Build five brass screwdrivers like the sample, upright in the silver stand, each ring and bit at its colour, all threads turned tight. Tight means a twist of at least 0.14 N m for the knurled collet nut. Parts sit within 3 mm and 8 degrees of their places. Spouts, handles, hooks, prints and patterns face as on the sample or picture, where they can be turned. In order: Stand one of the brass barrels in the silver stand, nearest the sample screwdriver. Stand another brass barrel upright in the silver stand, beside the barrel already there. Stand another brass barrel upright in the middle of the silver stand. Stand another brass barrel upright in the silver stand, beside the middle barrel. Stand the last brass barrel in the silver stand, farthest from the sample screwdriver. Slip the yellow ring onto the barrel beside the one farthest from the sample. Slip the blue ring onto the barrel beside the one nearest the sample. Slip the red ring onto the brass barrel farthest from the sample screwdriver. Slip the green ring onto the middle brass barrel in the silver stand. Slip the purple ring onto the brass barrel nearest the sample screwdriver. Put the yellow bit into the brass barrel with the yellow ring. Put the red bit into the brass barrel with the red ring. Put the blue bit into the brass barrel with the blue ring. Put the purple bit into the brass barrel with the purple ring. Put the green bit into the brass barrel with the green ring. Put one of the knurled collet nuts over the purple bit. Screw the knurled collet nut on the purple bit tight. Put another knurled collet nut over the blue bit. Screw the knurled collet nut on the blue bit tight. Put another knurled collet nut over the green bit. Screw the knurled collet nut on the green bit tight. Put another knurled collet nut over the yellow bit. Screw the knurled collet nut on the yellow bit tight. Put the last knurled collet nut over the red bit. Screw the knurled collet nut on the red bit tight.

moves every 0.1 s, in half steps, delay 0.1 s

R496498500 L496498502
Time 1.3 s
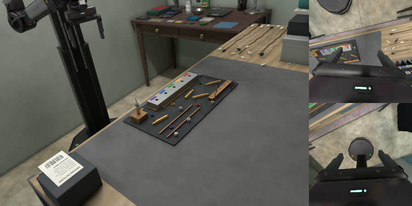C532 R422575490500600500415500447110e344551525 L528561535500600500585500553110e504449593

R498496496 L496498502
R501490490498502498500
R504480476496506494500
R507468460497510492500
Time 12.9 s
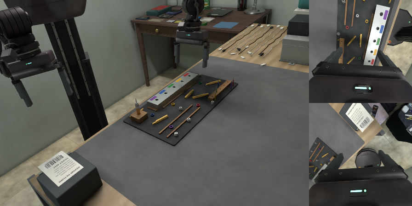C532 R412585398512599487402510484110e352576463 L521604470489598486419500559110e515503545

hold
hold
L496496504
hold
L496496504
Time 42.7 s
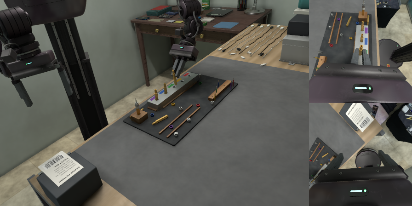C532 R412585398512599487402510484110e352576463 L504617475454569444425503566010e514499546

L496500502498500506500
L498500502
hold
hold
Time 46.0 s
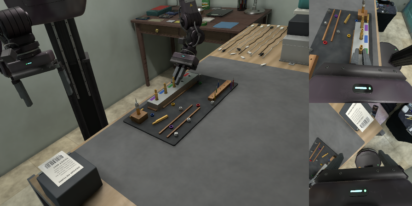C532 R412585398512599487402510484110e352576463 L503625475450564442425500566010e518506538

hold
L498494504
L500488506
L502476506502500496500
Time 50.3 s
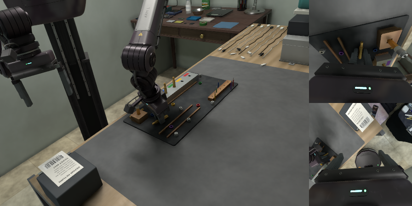C532 R412585398512599487402510484110e352576463 L487634427511595529443482580016e499525463

hold
hold
hold
hold
L498494502498500500500
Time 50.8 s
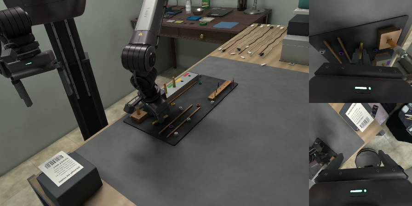C532 R412585398512599487402510484110e352576463 L487634427511595529443482580009e499525463

L498486502494498504500
L496480502487498511500
L496476502483498519500
L496474504479498523500
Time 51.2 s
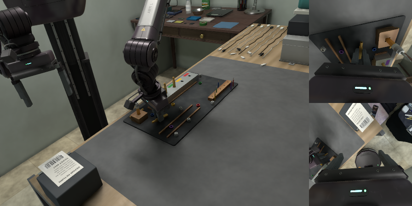C532 R412585398512599487402510484110e352576463 L486631427505597522443484581009e506523471

L498474506474496524500
L497474508474496526500
L499474512474496526500
L501474516474496526500
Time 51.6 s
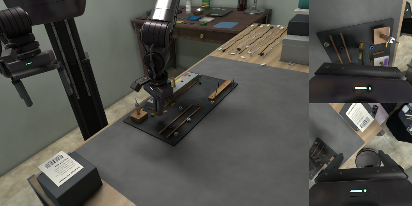C532 R412585398512599487402510484110e352576463 L486627428488599506444488582009e514520484

L503472522474496526500
L506470524474496526500
L508472531474498526500
L512472535474498526500
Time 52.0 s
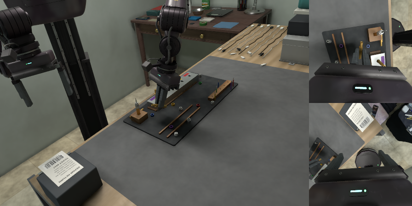C532 R412585398512599487402510484110e352576463 L488621432469594486443493582009e520516505

L514470539474496526500
L515470545474496528500
L519470549476496529500
L523470556476496527500
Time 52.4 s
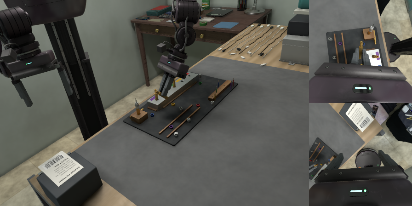C532 R412585398512599487402510484110e352576463 L491615441451581468442498582009e521511524

L524472562476496527500
L528474570476498527500
L533476576476498529500
L537482581476496529500
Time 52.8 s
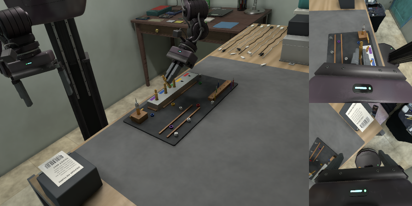C532 R412585398512599487402510484110e352576463 L497609454437562453440500580009e518505536

L535488580478496527500
L524494560485498517500
L510500535491500509500
L505502518496498506500
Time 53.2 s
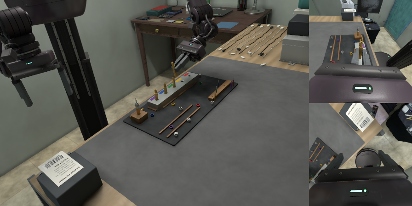C532 R412585398512599487402510484110e352576463 L505606470429542444438501579009e518505539

L505502518496498504500
L511504519496498504500
L511502519496500506500
L509500517496500506500
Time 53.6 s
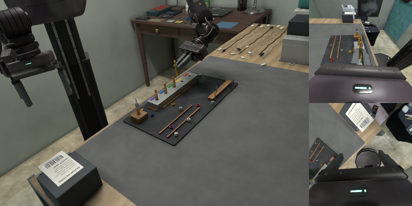C532 R412585398512599487402510484110e352576463 L508607474428538442437501578009e518508536

L505498518496500504500
L499498518494500506500e493560480
L497502516e491570483
L495508514496500506500e480568497
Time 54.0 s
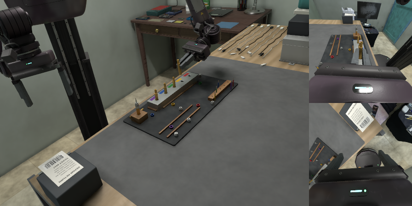C532 R412585398512599487402510484110e352576463 L510608478426533441438501578009e519518530

L497510510e479562515
L499514514498500504500e474554526
L501512514498498504500e470550532
L503512516e470544530
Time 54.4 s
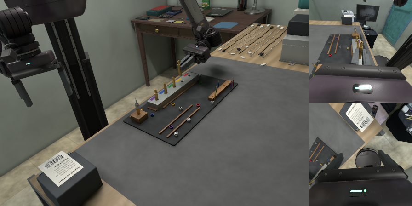C532 R412585398512599487402510484110e352576463 L511611481425529441438501578009e514531533

L505512516498498502500e474532524
L505516512e479526521
L503522510498498502500e483524511
L502520506498500502500e488518503
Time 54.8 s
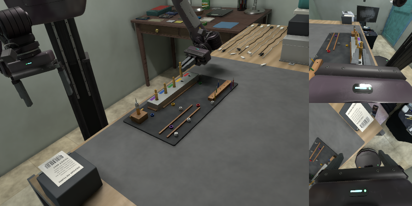C532 R412585398512599487402510484110e352576463 L512615485425527439437500578009e509538538

L500510504
hold
hold
hold
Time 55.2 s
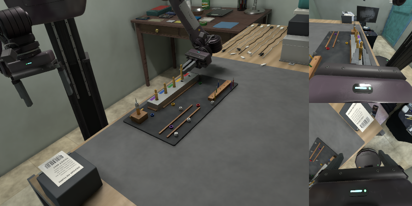C532 R412585398512599487402510484110e352576463 L513618486425526439437500578009e507541539

L496496500
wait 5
L496498500
hold
hold
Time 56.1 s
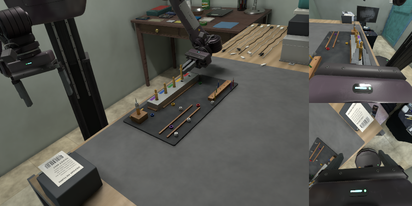C532 R412585398512599487402510484110e352576463 L513618486425526439437500578009e507540539

hold
L498498500
L498500500
L498504498
L498506498
L496506500
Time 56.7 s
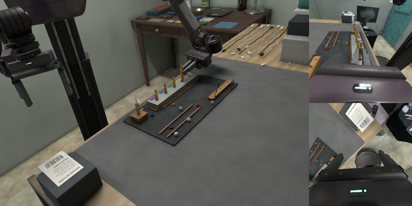C532 R412585398512599487402510484110e352576463 L513619485425526439437500578009e507541538

L498508502
L498508502
L498508500
L498512500
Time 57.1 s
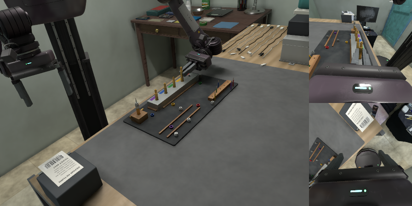C532 R412585398512599487402510484110e352576463 L513620486425525439437500578009e506543538

L498518500500498498500
L498500500
L498496500502500498500
hold
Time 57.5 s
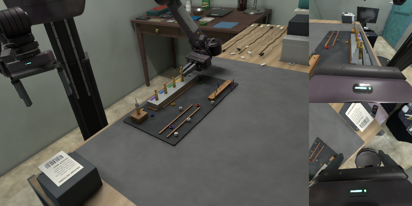C532 R412585398512599487402510484110e352576463 L512621486425525438437501577009e505544538

hold
hold
hold
L498494500
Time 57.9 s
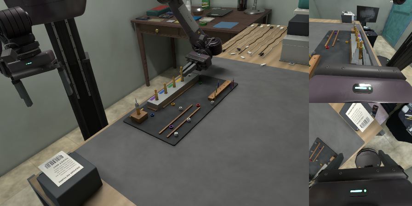C532 R412585398512599487402510484110e352576463 L513621485425525439437501578009e506543538

L498488500500498498500
L498484502
L496486502
L496490502
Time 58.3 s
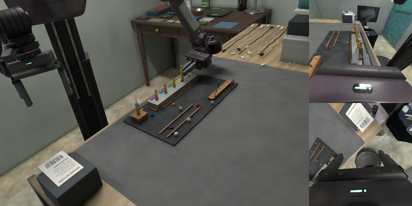C532 R412585398512599487402510484110e352576463 L513619485426526438436501577009e507541538

hold
hold
hold
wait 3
L498500500
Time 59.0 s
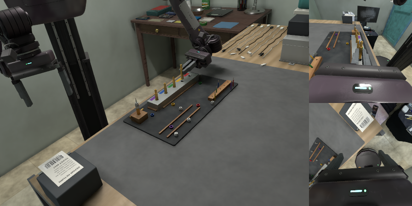C532 R412585398512599487402510484110e352576463 L513618485426526438436501577009e507540539

L500502500
L500504500500500498500
L498506500
L498506500
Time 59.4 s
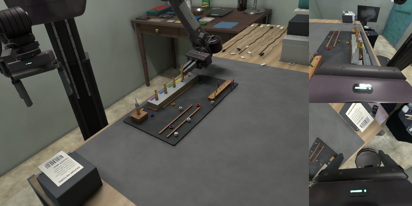C532 R412585398512599487402510484110e352576463 L513619485426527438436501577009e507541538

L496508502
L496508502
L498510502
L498514502
